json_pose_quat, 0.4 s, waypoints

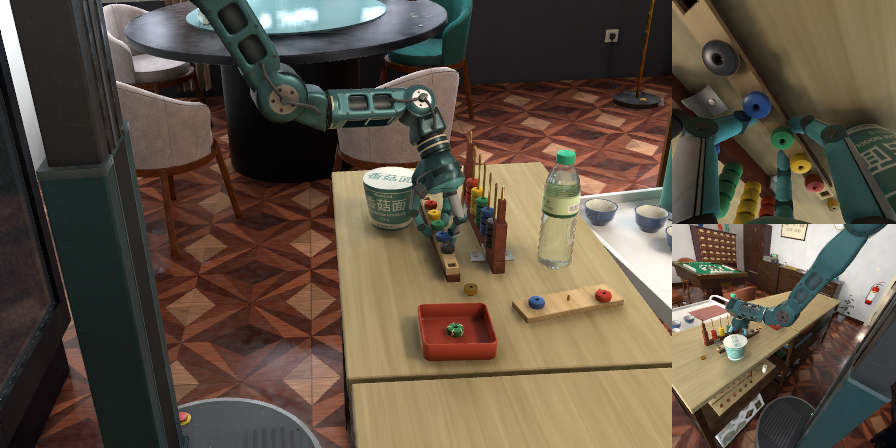R 508 10 829, 0 0 -100, -46 89 0, 48, tips 0 -41 152, 13 7 154, -35 20 152. Base. Camera 222 -1224 1492, 6 89 -46, 100 -9 -4
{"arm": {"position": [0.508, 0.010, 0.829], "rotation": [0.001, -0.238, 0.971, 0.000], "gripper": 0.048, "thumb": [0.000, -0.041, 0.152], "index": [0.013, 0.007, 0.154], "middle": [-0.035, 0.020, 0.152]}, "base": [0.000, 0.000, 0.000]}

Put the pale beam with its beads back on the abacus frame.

{"arm": {"position": [0.509, 0.009, 0.834], "rotation": [-0.007, -0.242, 0.970, 0.001], "gripper": 0.033, "thumb": [0.000, -0.039, 0.152], "index": [-0.004, -0.002, 0.145], "middle": [-0.034, 0.019, 0.152]}}
